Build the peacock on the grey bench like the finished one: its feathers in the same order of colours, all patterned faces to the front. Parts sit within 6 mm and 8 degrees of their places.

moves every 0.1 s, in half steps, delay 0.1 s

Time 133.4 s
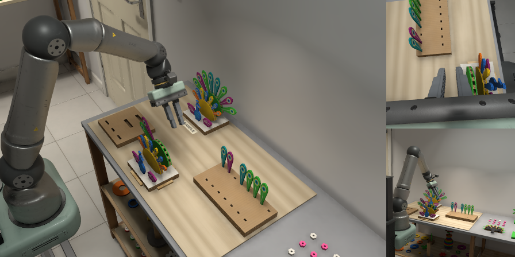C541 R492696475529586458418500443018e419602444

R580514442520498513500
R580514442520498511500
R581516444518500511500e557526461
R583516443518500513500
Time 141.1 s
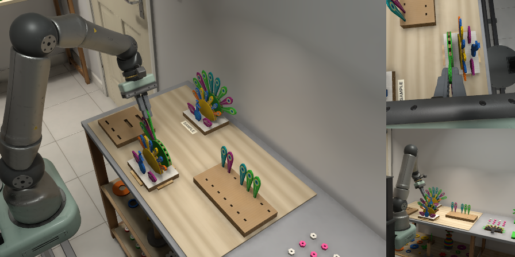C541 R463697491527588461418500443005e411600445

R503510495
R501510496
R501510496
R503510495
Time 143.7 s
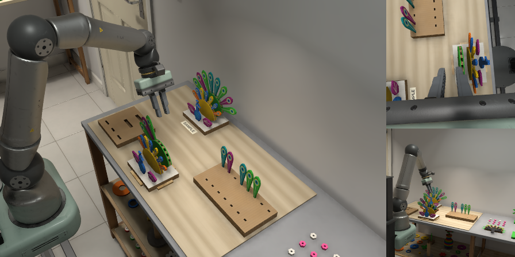C541 R481690483522592468418500443018e413600440

R588518451513500508500
R588522453516500510500
R588524455516500510500
R588524453516500510500e566530468
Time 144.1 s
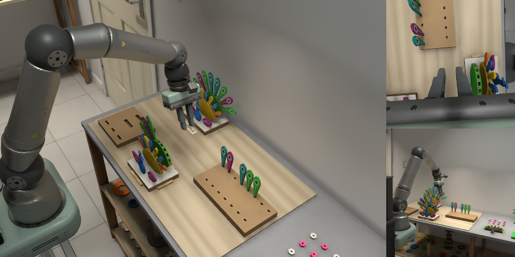C541 R501695473515597478418500443018e425604435

R588524453516500510500
R588524453516500510500
R587524457518500511500
R586524455518500511500
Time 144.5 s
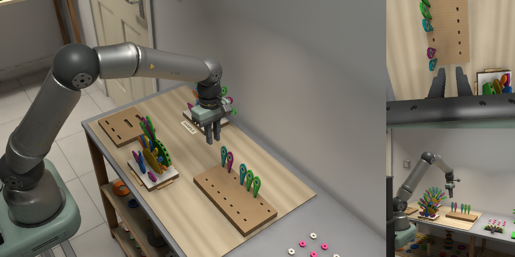C541 R520700462506599491418500443018e440613428

R584524455513500508500
R577522460511500506500
R558524471507500505500
R539524480
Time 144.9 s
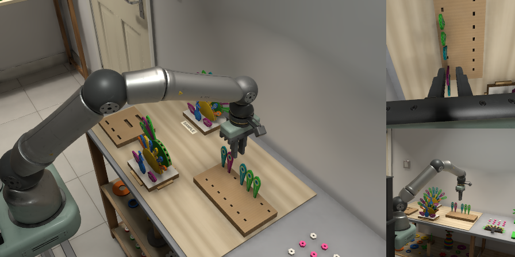C541 R536705454500600499418499443018e454626423

R517520493
R504516497
hold
R500502500
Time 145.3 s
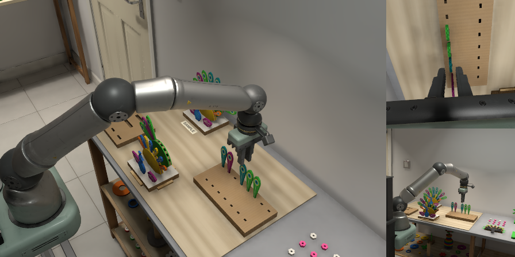C541 R539709453500600499418499443018e456628423

R500500500
hold
R500502500502500500500
R500512500
R500524498
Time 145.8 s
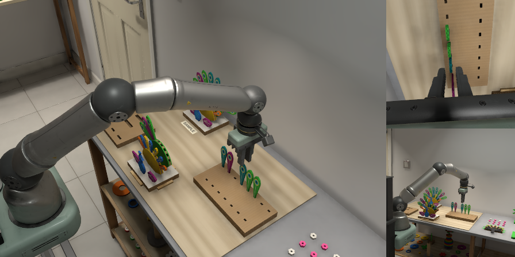C541 R539710453500600500418500443018e456628422

R500534500
R500536500
R500530500
R500522500
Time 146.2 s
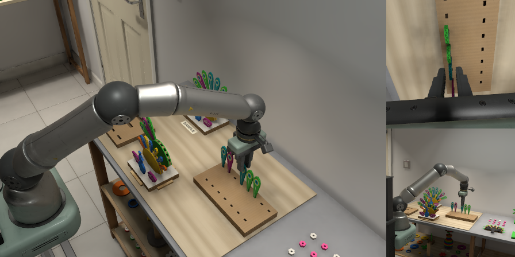C541 R539717452500600500418500443018e458630422

hold
hold
R500500500500500500488
hold
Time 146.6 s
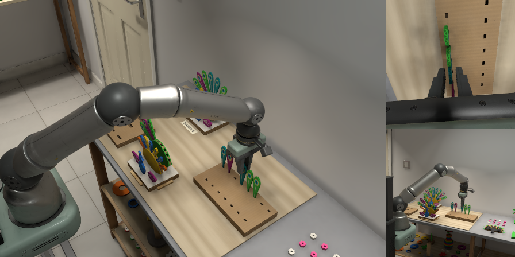C541 R539718452500600500418500443007e458631422

hold
hold
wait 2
R500486500
R498472500
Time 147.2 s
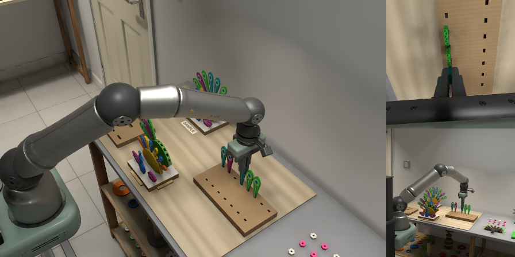C541 R539717452500600500418500443005e458630422

R494460503
R489456506
R466452515498500498500
R441452527
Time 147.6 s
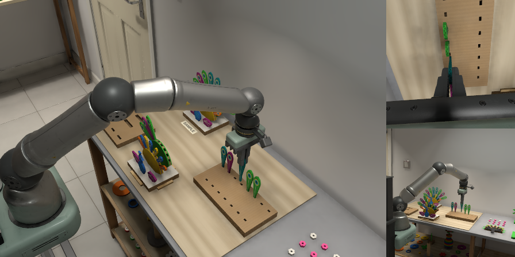C541 R535708454501600500418500443005e453625423

R422456536496500499500
R415464537493500497500
R411468540493500497500
R409472540495500497500
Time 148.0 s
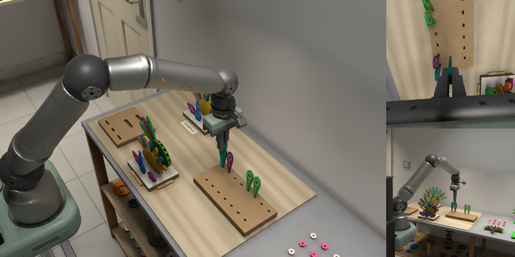C541 R517699462503600496418500443005e438611426

R411476540495500497500
R409476540493500497500
R409476540493500497500
R409476540493500497500
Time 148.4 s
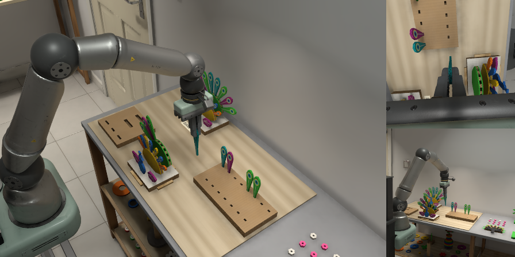C541 R497694471507599491418501443005e422602431

R411476540493500497500
R411476542495500497500
R416478537496500499500
R426482531
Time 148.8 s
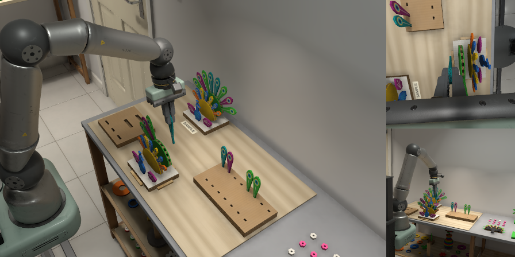C541 R477689480510599487418501443005e407597434

R447492522498500500500
R466500515
R485508506
R496512501
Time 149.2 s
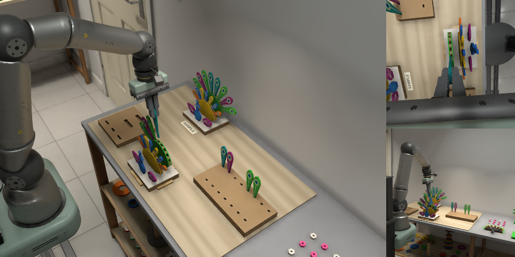C541 R469688483510599487418500443005e401596435

R502512498
R502508498
hold
hold
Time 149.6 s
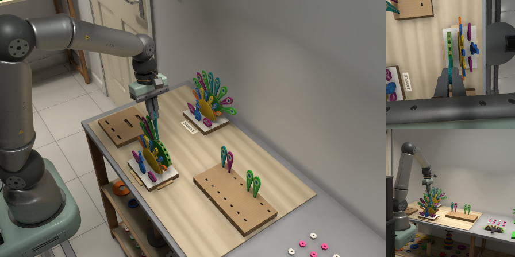C541 R469690483509599487418500443005e402596435

hold
R500502500
R500506500
R502510500
R502510500
R500510500
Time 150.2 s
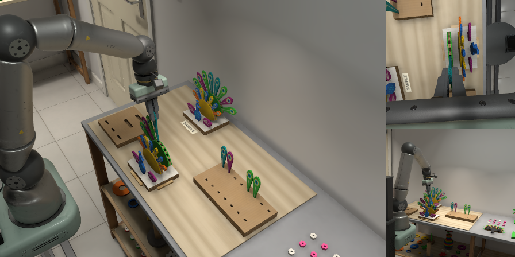C541 R469692483509599487418500443005e403596435

R500512500
R502512498
R502512498
R500510498
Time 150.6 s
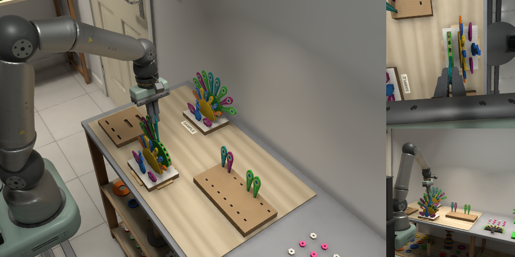C541 R469694482509599487418500443005e404596435

R500510498
R502510498
R502512500
R502512500
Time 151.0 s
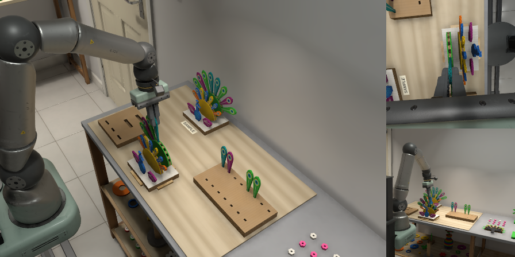C541 R470697482509599487418500443005e406597435

R500510500
R500504500
hold
hold
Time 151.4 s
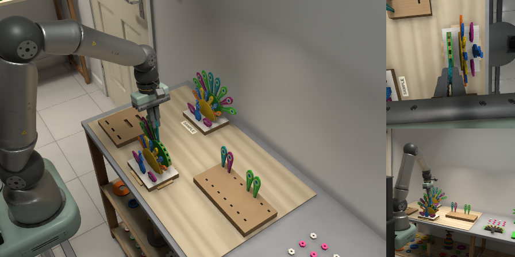C541 R470698482510599487418500443005e406597435

R500500500500500500513
hold
hold
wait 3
R498484502
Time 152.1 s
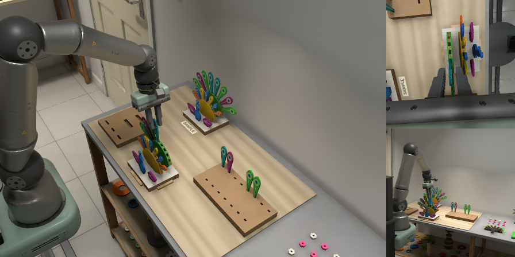C541 R470698482510599487418500443018e406597435

R497468505
R499460504
R503460504
R520466499
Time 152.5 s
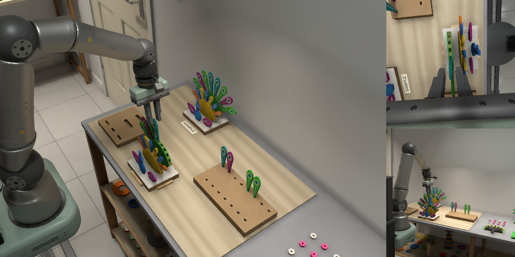C541 R469691483510599487418500443018e403596435

R542474494502500502500e525506492
R567490488505500503500e551512488
R582504484505500503500
R588516483505500503500
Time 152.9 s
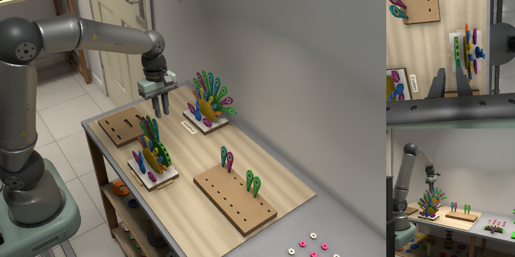C541 R480687481508599489418500443018e412599433

R590524482507500503500
R590532482507500505500
R588536483507500505500
R586538483507500503500
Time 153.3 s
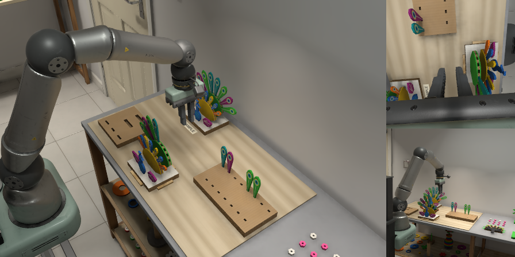C541 R500693477504600493418499443018e430606431

R584538483509500503500
R581540484507500503500
R573542485507500503500
R555538490
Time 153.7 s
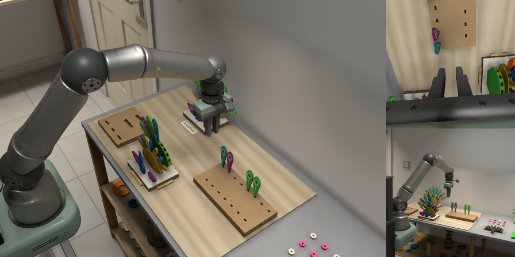C541 R518701474501600498418500443018e446617430

R535532493502500500500
R516524498
R506518499
R500508500500500500500
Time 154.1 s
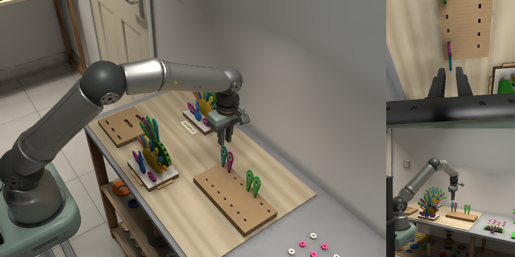C541 R525708472500600500418500443018e450621430

R498502500
hold
hold
R500512500
R500524500
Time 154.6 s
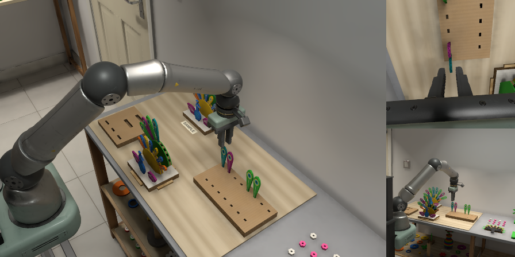C541 R525709472500600500418500443018e451622430

R500534500
R500536500
R500530500
R500522500
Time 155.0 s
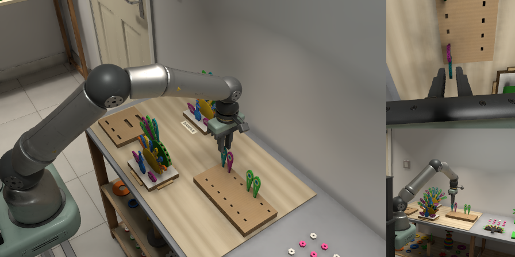C541 R525716472500600500418500443018e453624430

hold
R500504500
hold
R500500500500500500488
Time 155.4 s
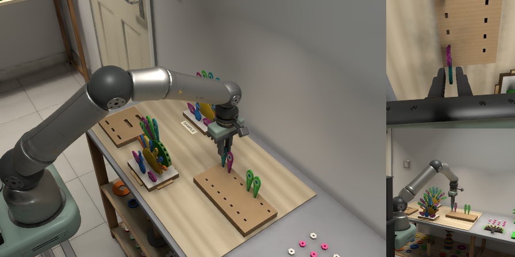C541 R525718472500600500418500443018e453624430

hold
hold
hold
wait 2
R500486500
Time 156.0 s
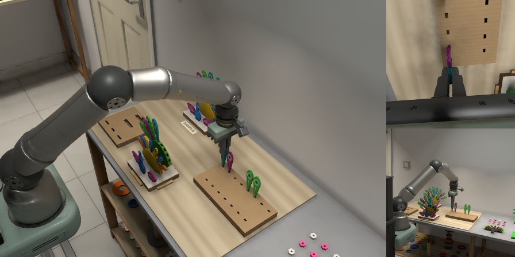C541 R525718472500600500418500443005e453624430

R500472500
R496462501
R490458501
R470450504502500502500
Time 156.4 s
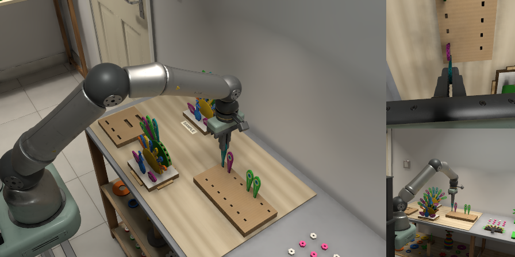C541 R524711472500600500418500443005e450621430

R447446508505500503500
R428448507505500503500
R416454504507500505500
R409460501507500505500
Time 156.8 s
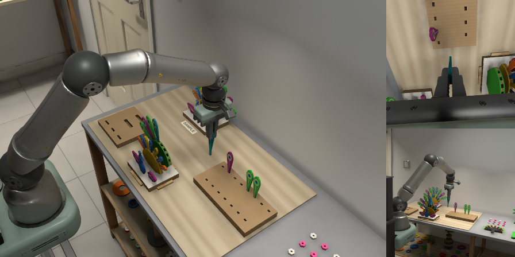C541 R509700474498600504418500443005e437611427

R409464499507500507500
R409466497509500507500
R410466495509500507500
R416468494509500507500
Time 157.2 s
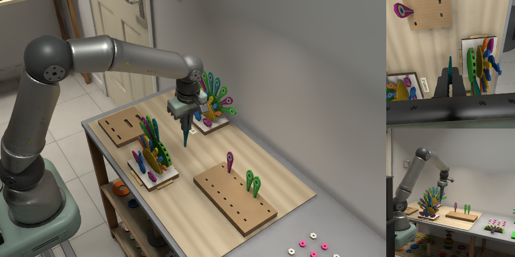C541 R489692473494599510418501443005e419601425

R428474494507500507500
R447484496
R465496497
R484506500
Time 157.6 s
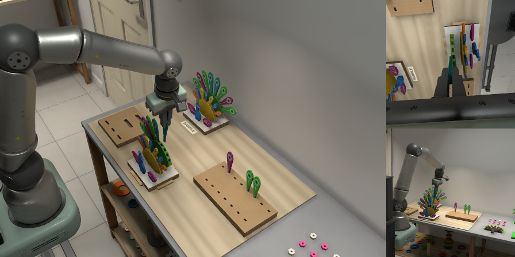C541 R477688472491599513418500443005e407597427

R494512501500500502500
R500512502
R500508500
hold
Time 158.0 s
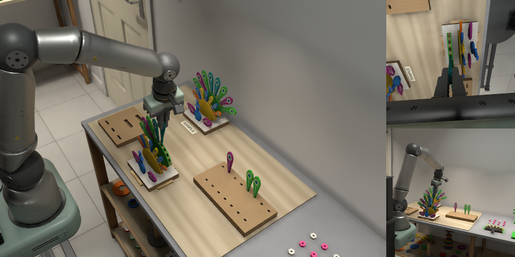C541 R476690473491599513418500443005e407597427

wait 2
R500502502
R500506502
R498508502
R498510502
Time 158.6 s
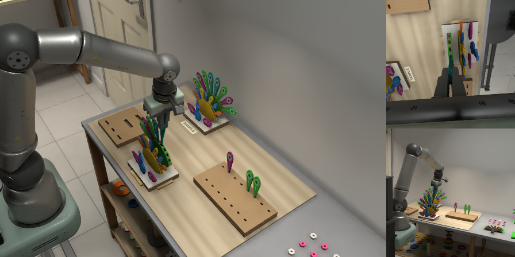C541 R476691473490599513418500443005e408597427

R498510502
R500510500
R500510500
R498512502
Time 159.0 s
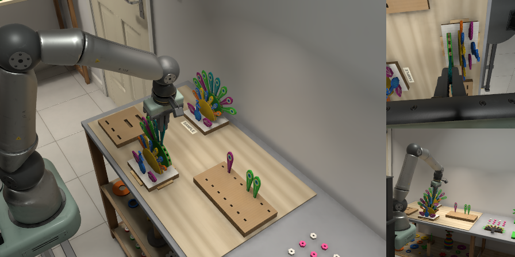C541 R476693473491599513418500443005e409597427

R498512502
R498512502e507502493
R500512502
R500510500
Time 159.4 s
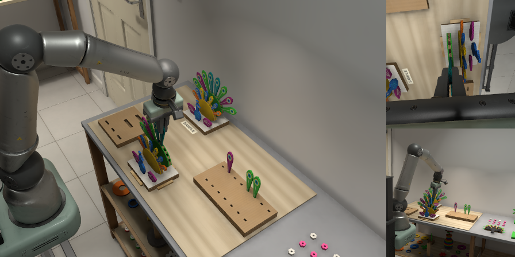C541 R475696474491599513418500443005e411598426

R498510500
R498508500
R500504502
hold
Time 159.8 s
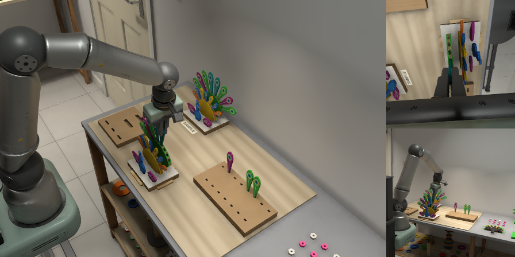C541 R475698474491599513418500443005e412598426

R500500500
hold
R500500500500500500513
hold
